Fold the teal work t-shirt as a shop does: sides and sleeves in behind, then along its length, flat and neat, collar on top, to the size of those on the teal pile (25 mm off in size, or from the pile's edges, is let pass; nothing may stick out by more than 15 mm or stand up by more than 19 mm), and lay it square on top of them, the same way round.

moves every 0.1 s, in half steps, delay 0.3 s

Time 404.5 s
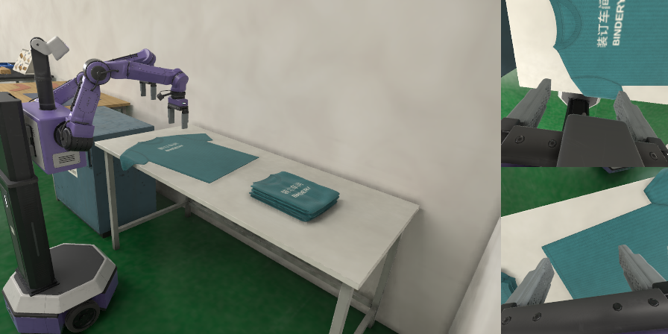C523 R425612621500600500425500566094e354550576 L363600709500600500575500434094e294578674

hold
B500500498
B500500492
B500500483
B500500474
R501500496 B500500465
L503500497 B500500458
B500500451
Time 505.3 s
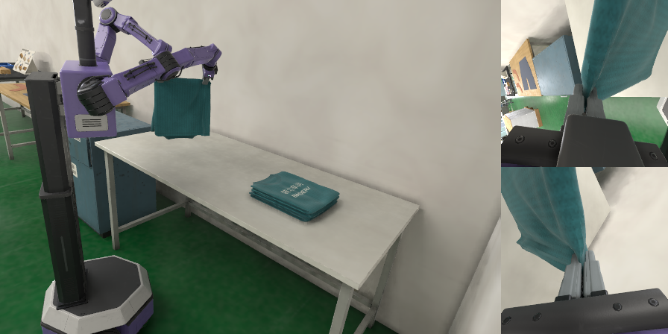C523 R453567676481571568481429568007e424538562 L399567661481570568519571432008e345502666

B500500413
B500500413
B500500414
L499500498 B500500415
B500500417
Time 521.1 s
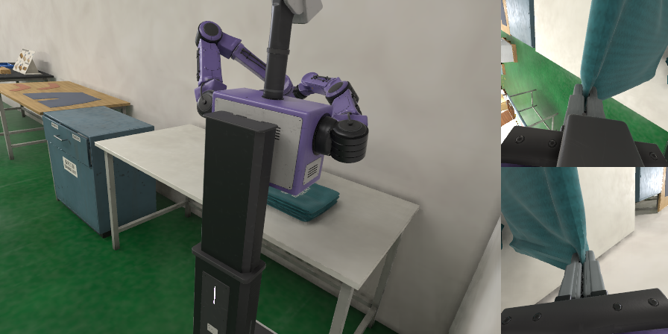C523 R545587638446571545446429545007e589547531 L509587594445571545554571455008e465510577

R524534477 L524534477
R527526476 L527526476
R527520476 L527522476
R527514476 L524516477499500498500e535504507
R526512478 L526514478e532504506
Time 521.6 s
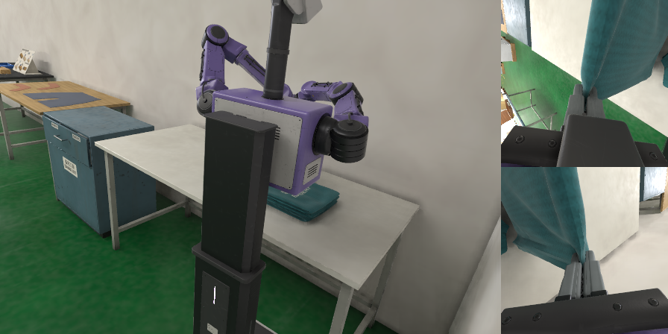C523 R547596636446571545446429545007e595545529 L511595592445571545554571455008e473511579

R527510476 L526510478e530504503
R527510476499498498500 L527510476499500498500e533502500
R527508476 L527508476
R527506476 L527506476499500496500
R526506478499500498500 L526504478497500495500
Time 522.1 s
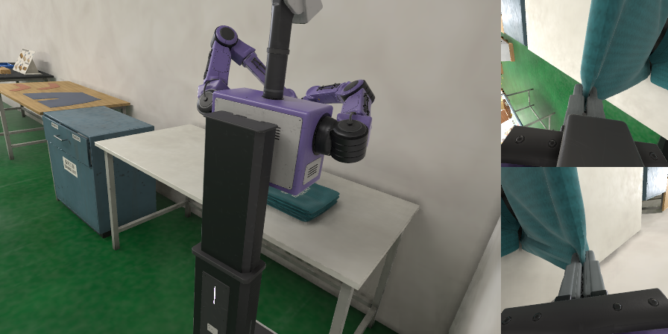C523 R552599631446571545446429545007e603542526 L517599587446571545555570455008e481511580

R524504477 L526504480
R524502479499500498500 L524504479
R521502481 L521502481499498498500
R523500483 L521500483499498498500
R518500484498500500500 L518500484499500498500
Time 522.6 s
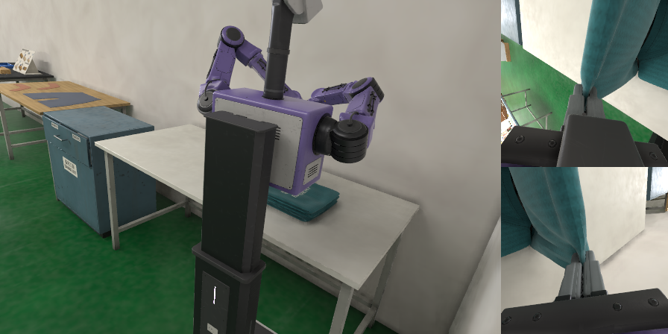C523 R558600626447572545444431546007e608539523 L522600582447573544556568453008e487511579

L513500489499500498500
Le503504505
R500500498
hold
hold
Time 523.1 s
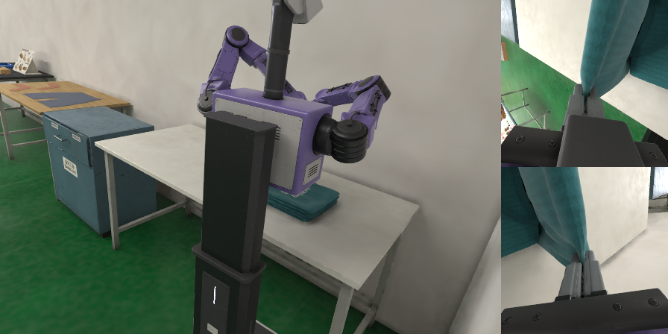C523 R562600623447573544444431546007e610538521 L526600579448574543557567453008e490510578

hold
hold
hold
hold
hold
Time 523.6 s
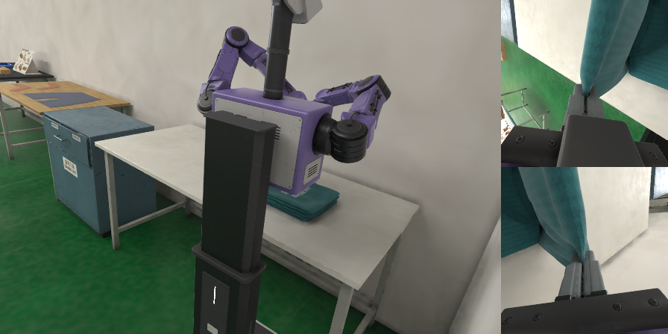C523 R562600623447573544444431547007e610538521 L526600579448574542558567453008e490511578

R505504495499498498500 L505504495
R511508490 L510508492499500498500
R516512487 L516514487
R518516486 L518516486
R520518485499500498500 L519518482499500498500
R523520483 L521520481497500497500
R523520481499500498500 L521522481497500495500
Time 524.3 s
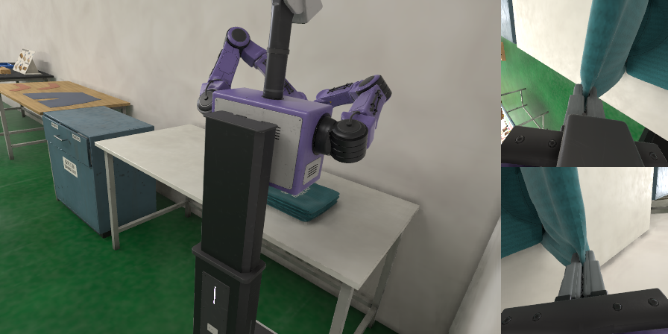C523 R563602622448574543443432547007e612538520 L527602578449575542558566452008e492511578

R524522479499500498500 L524522479497500495500e525516506
R526524478497500497500 L526524480497500495500
R527526476 L528526478497500495500
R529528476497500497500e524506486 L529528476497500495500
R529530474 L529530474495500495500
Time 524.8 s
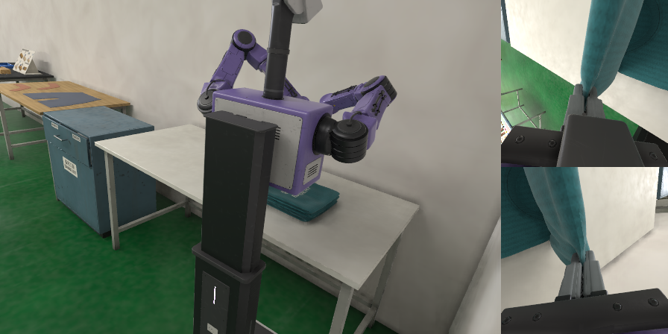C523 R568606618449575542442434547007e615537518 L532606574451577541559564451008e498514579

R529532474497500497500 L530530472
R532532473 L532532473495500495500
R532532473497500495500 L534532473495500495500e536526503
R534534471 L534534473496500493500e536528505
R534536471497500495500 L534536471496500493500e537528501
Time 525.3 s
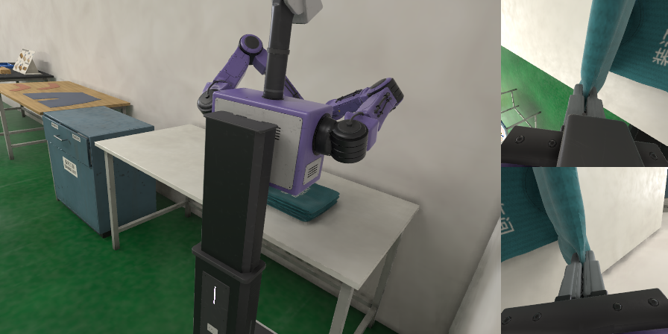C523 R574612613450577541441436549007e620539515 L538612569453579539561561450008e506518578

R536536472 L534538471495500495500e537528499
R535538470497500497500 L535538470495500495500e538530497
R536538470497500497500 L536538470495500495500e538530497
R536540470497500495500 L536538470496500493500e536530495
R536538470497500495500 L536540470496500493500e536532495
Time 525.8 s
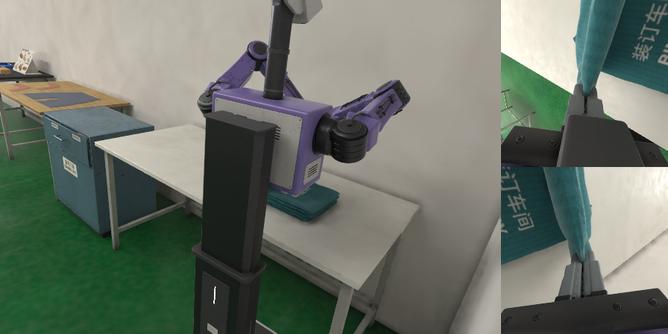C523 R581620607452578540440438550007e625540512 L545620564456582536563557448008e514523578

R535540470 L535540470496500493500
R535540470497500497500 L535540470495500495500
R535540470497500497500 L535540470495500495500
R535540470497500497500 L534540471496500493500
R534542471497498495500 L534540471496500493500e531536493
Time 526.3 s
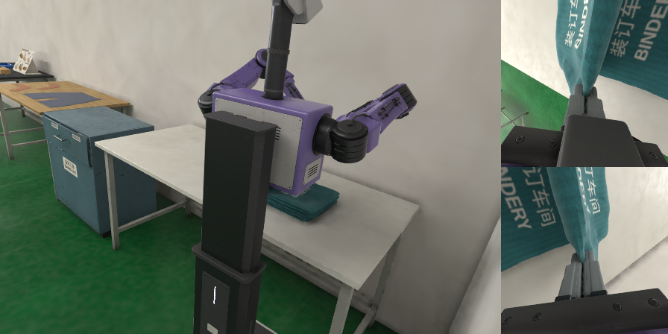C523 R588628601454580538438440551007e629542509 L552628557459585534565553446008e522530577

R534542471497498495500 L534540471496500493500e529538493
R534540473497500495500 L534540471495500495500e529538493
R534538473497500497500 L532540473495500495500e527536490
R532538473497500497500 L532538473495500495500e525534490
R529538474497500497500 L529538474496500493500e523534489
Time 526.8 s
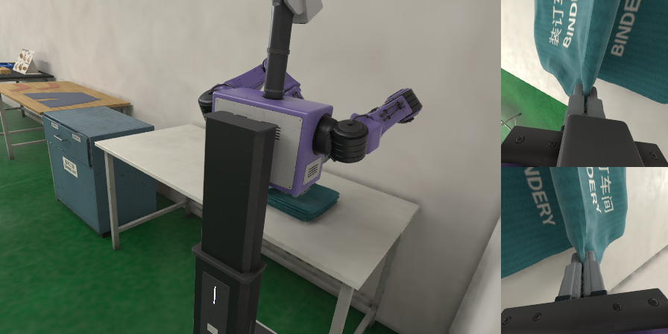C523 R595636595456582536436443552007e632545506 L559636551462587531567549445008e529537574

R529536474 L529536474e521532489
R529534476497500497500 L529534476496500493500
R529534476497500497500 L527532476
R526532478497500495500 L528532478495500495500
R524530479 L526530480495500495500e513538497
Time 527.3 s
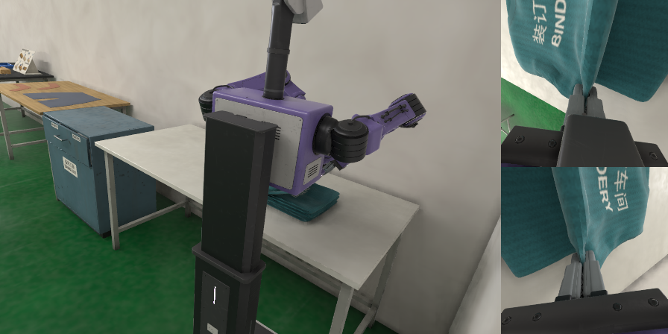C523 R602644590458584535435445553007e635548504 L566644546465589529569546444008e534544572

R524528479 L524528479495500495500e507544506
R521526481497500497500 L521526481e504544507
R521524481 L521524483498500493500e506536501
R520522485497500497500 L521522483498500493500e506534500
R518520484497500497500 L518520484497500495500e504532501
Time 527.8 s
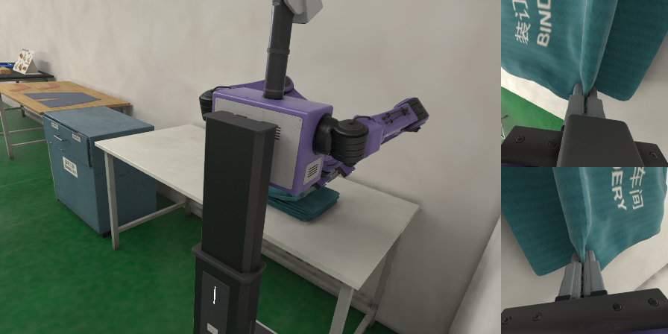C523 R607651586459585534435447554007e637551502 L571651542467591526570542442008e537552571

R516518485 L518518486497500495500e501534504
R514516487499500498500 L513516489e499530506
R510512492 L510512492497500497500e499522504
hold
hold
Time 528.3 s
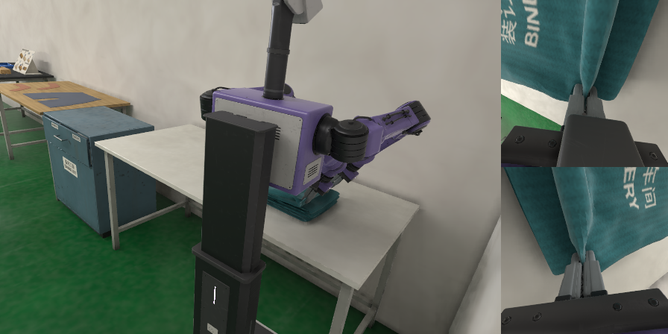C523 R611655582461586532434449555007e638553501 L575655538470592525571539442008e538559571

hold
hold
R503502497 L503502497
R505504495 L505504495
R508506492 L508506492e506512493
R511508490 L511508490e503518497
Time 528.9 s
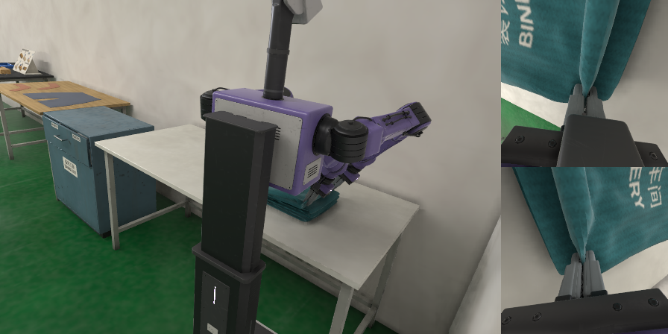C523 R612656582461586532433450555007e639553501 L576656538471593524572538441008e538561571

R513508489 L511508488e505526495
R513508489 L514510487e500530498
R513508489 L513508489e503530497
R511508490 L511508488e498528501
R508506492 L508506492499500498500
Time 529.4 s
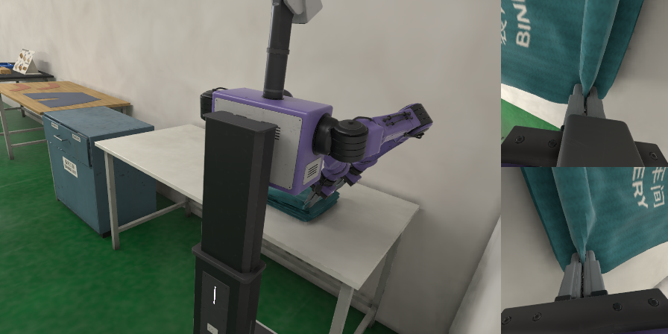C523 R614657580461586532434449555007e640554499 L578657536471593524572538441008e539564570

hold
hold
hold
hold
hold
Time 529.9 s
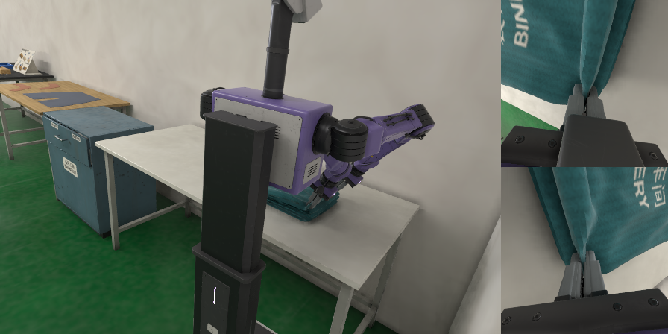C523 R615658579461586532434449555008e641555498 L579658535471593524572538441009e539567570

R505504497499500498503 L502504499498500500505
R505502497499500498513 L502502499498500500512
R502498499 L502500499
R500494500500500500510 L502496499500500498510
R498492500 L500492498
R500490500498500500509 L500492498500500498509
